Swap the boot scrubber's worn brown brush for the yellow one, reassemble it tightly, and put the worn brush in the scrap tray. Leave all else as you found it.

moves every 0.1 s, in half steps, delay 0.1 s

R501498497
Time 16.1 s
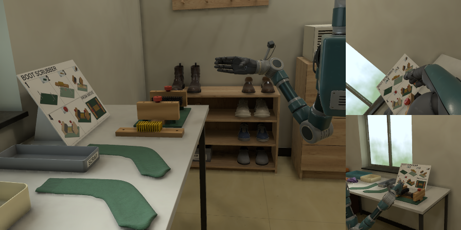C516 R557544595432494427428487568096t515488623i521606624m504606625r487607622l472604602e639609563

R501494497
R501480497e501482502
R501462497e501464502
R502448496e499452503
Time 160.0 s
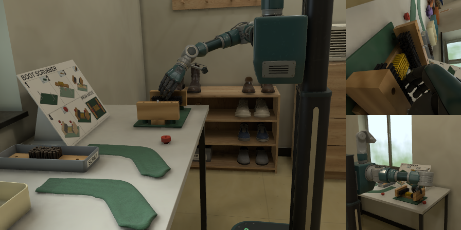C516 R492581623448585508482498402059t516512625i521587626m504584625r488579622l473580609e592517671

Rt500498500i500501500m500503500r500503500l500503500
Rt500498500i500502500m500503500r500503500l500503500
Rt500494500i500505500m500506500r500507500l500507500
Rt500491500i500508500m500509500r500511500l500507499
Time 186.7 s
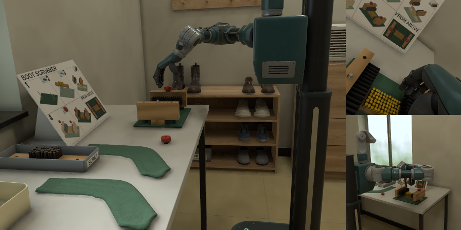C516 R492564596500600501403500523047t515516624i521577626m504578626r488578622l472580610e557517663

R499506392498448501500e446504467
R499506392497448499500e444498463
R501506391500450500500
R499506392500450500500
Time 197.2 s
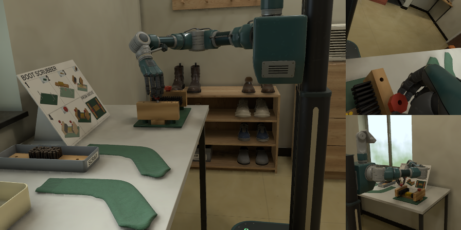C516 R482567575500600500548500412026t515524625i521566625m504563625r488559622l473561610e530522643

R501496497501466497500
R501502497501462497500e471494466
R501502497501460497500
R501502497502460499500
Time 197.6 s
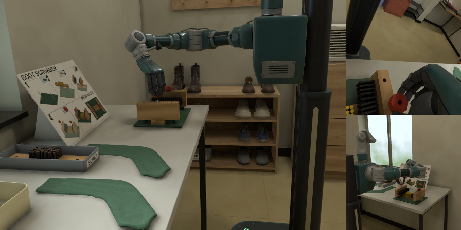C516 R482566574501600500565499424026t514524624i521566626m504563625r488559622l473561610e526521639

R501502497503462498500
R503502498503464498500
R503502498502468499500
R501502497500480500500
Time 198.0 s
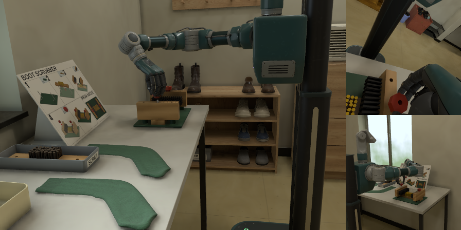C516 R482566574502600502584499445026t514524624i521566626m504563625r488559622l473561610e522521632

R501500497
hold
hold
hold
hold
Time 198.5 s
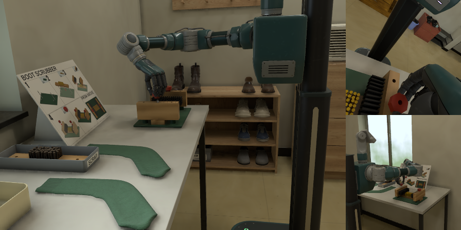C516 R482567574502600502588499453026t514524624i521566626m504563625r488559622l473561610e521521630

R502502496502500499500
R504504495
R504506495502500499500
R502508499
R500506500
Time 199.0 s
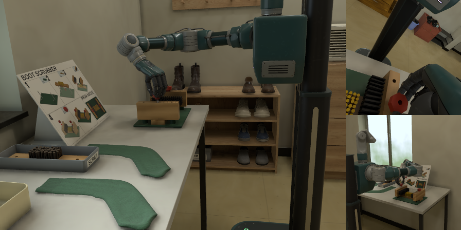C516 R482568574503600503588499453026t514524624i521566626m504563625r488559622l473561610e520521630

R497504499
R500502496
R503502494
R506502494i499485495
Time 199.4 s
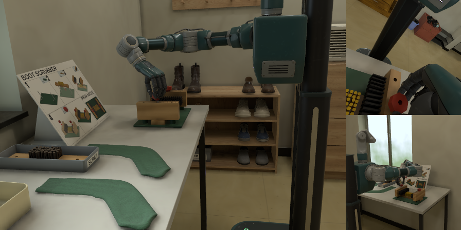C516 R482569574503600503588499453026t514524624i521566626m504563625r488559622l473561610e520522629

R508502498t502521495i499484495
R505502501t503523493i499482494m500496498
R502502503t503525493
R500504500t503517496i500486496m500497500
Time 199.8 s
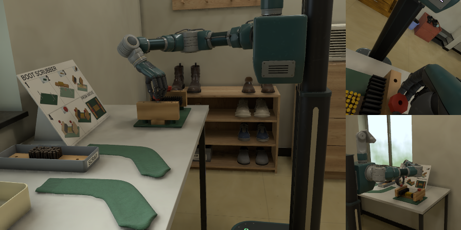C516 R483569574503600503588499453025t514524624i520566625m504563625r488559622l473561610e521522630

R500508496m501498500e498500497
Re498500497
Rt502518495i499485495m501497498
Rt502521494i498483494m500496498
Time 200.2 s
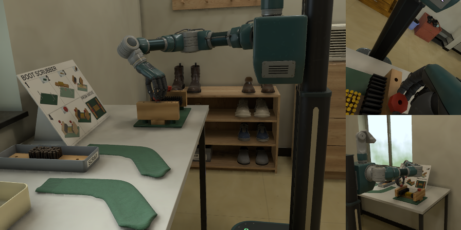C516 R482570574503600503588499453026t514524624i522566625m505564625r488559622l473561610e520522630

Rt503523493i498482494
R501502497500504500500i499482494m500495499
R501502497498524504500t503522494
R502502499495546507500t503521494
R502502499495572507500e547504565
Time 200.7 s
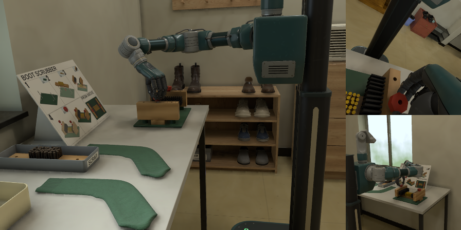C516 R482570574502600502583499444025t514524624i521566625m504563625r488559622l473561610e521523631

R502502499498592504500
R501502497500602500500i499484495m500497499
R501502497500604500500t504521495e564494567
R502502496500604500500
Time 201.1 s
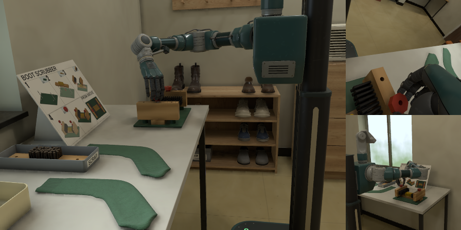C516 R482570574500600501533501406025t513524624i522566625m504563626r488559622l473561610e532523645

R503502498498602501500t503516496i499488496
R503500498498586501500t501506499i499496499m500499500
R504500495498564501500t501500500i500501500m500501500r500501500l500501500
R504500495498536501500t501499500i500502500m500501500r500502500l500502500
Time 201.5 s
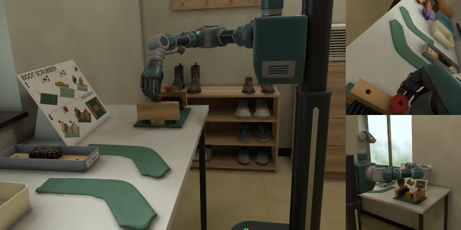C516 R482570574500600500469500405027t511523624i522566625m504564626r488559622l473561610e543520655

Rt502499500i500503500m500502500r500503500l500503500e507494505
R502500496500504500500t502499500i500503500m500503500r500503500l500503500
Rt502496499i500506500m500507499r500507500l500507500
Rt503491499i500509500m500513499r500513500l500512500
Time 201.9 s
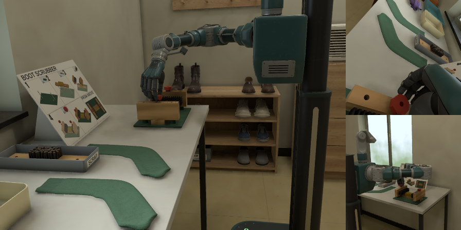C516 R482570574500600500459500409033t512520624i522569625m504567626r488563622l473564610e546518657

Rt504492500m500510500r500511500l500513500
Rt502497500r500511500l500511499
Rt500502500
R502500496t500503500i499501500
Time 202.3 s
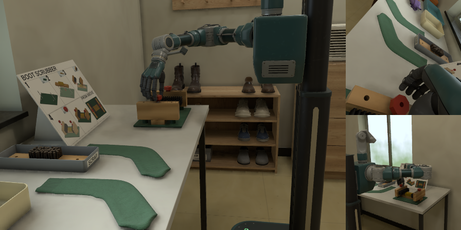C516 R482570574500600500459500409049t515513624i522577625m504578625r488576622l473579609e546518657

R504498486r500501500
R506498471
R510496462
R512498461
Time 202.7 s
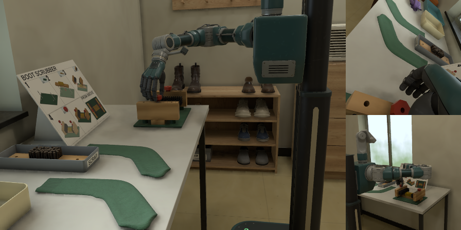C516 R483570571500600500459500409050t515512624i521578625m504578625r488578622l473581609e544518656

R499498463t500505500
R484500468t500508500
R469500479500500500500t498509500e473498478
R459500494t495509500e477496481
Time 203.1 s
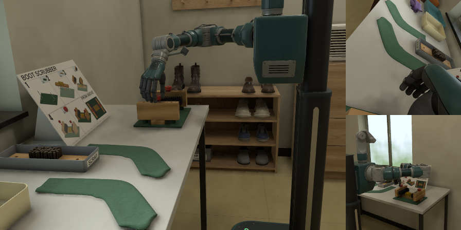C516 R482570564500600500459500409051t520512624i521578625m504578625r488578622l473581609e540518652

R457500514t491507500
R463500528t489502500
R481502539t490496500
R502502538t493492500
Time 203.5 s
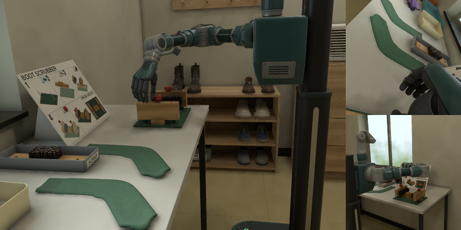C516 R474570566500600500459500409037t514526624i521578625m504578625r488578622l473581609e537518650

R521500527t498492500
R533498513t502494501
R538500498t504496501
R540500486t507497501
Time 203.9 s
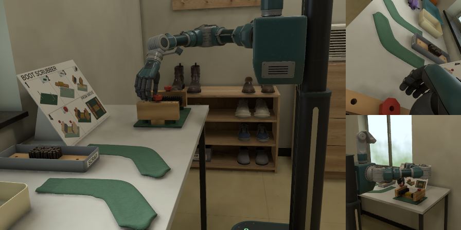C516 R478570572499600500459500409047t508516624i521578625m504578625r488578622l473581609e542518654

R534500471t509500500
R523500461t509504500
R502500460t507507500
R483500466t504508500e472492479
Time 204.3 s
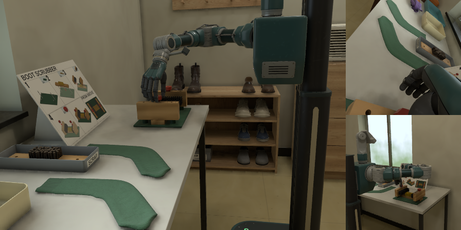C516 R484570567500600500459500409052t517510625i521578625m504578625r488578622l473581609e543518655

R468500481t501506500
R462498494t497506499
R460500512t494505499
R465500527t492501500
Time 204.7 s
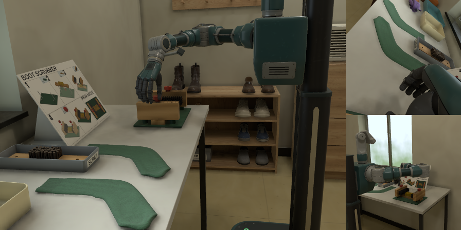C516 R478570564500600500459500409042t525521624i521578625m504578625r488578622l473581609e538517650

R480502537t490495501
R500504539t490491501
R521504532t492487501
R536502518t496486501
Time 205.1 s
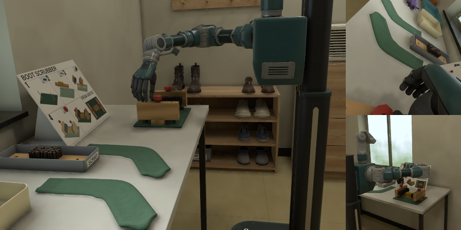C516 R475570570500600500459500409038t513524623i521578625m504578625r488578622l473581609e539519651

R542500501t500488501
R542500485t504492501
R532500472t505497500
R520500463t506502500
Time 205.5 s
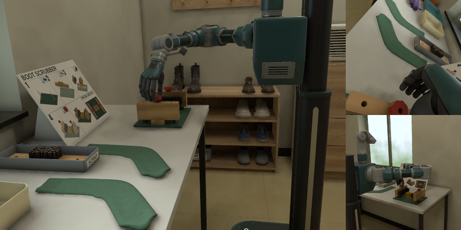C516 R482570571500600500459500409054t510509624i521578625m504578625r488578622l473581609e544519655

R501500462t504504500e479494484
R484498468t504508500e475496480
R467498480t502510500e473498478
R459500494t498512500
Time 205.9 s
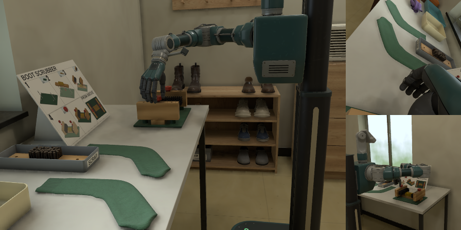C516 R482570564500600500459500409056t520507624i521578625m504578625r488578622l473581609e540518652

R457500514t493511500
R462500529t488507500
R478502541t488499500
R498504540t490493501
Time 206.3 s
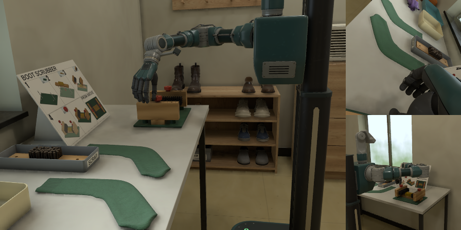C516 R475570566500600500459500409036t518526623i521578625m504578625r488578622l473581609e537518650

R520502530t493490501
R535502521t497489501
R539500519t501491500
R536500518t504494500
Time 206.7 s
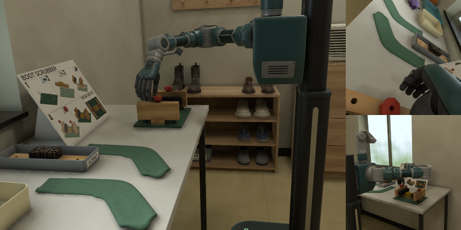C516 R478570573500600500459500409046t507517624i521578625m504578625r488578622l473581609e542519654

R523498512t505498500
Rt504501500
Rt503503500
hold
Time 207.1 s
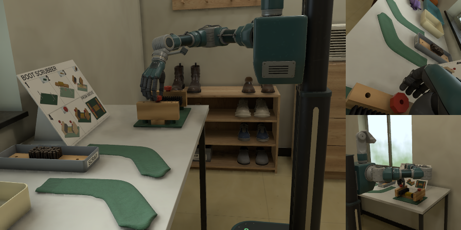C516 R482570575500600500459500409049t514514624i521578625m504578625r488578622l473581609e546519657

R501500495
R502500480e489490493
R505498465e480490486
R507498457
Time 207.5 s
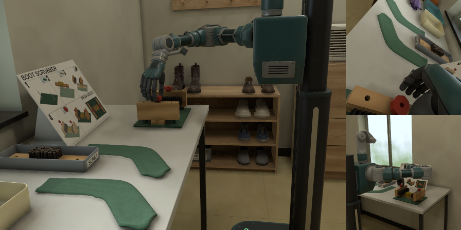C516 R482571573500600500459500409047t514516624i521578625m504578625r488578622l473581609e545519656

R511500459
R500500461t502507500
R484498465t501510500
R468498477t499511500
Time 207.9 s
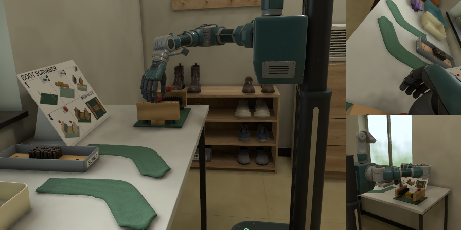C516 R483571566500600500459500409054t518509624i521578625m504578625r488578622l473581609e541518653

R459498494t496511500
R458500515t492507500
R466502529t491501500
R482502536t492496500
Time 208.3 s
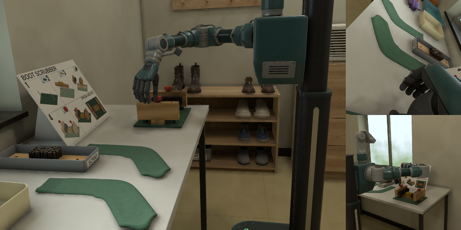C516 R476570565500600500459500409038t518525624i521578625m504578625r488578622l473581609e537518650

R501502537t494493500
R521500527t498493500
R532500516t500493500
R538498498t502495500e522490517
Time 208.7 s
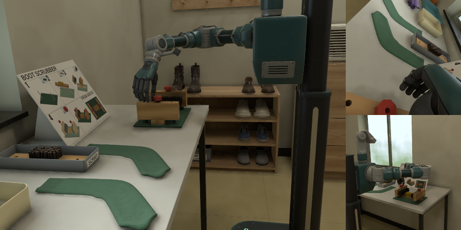C516 R476571572500600500459500409044t510519624i521578625m504578625r488578622l473581609e540520653

R542500485t505496501
R536500470t507498501
R523500461t509503501
R502500460t508507500
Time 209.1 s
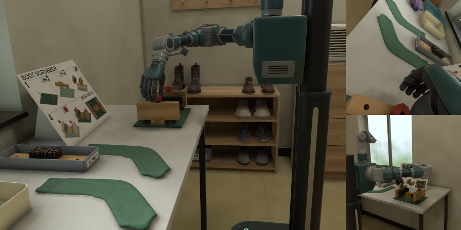C516 R483571569500600500459500409055t511508624i521578625m504578625r488578622l473581609e543518655

R483500463t505509500
R466500478t502510499
R459498494t498511499
R459498513
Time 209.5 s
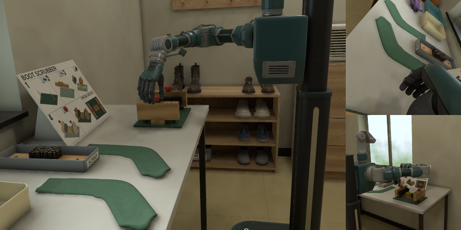C516 R480571563500600500459500409048t525515624i521578625m504578625r488578622l473581609e538518651

R464500526t492503500
R479502535t490497501
R499502538t490492501
R520502530t492489502
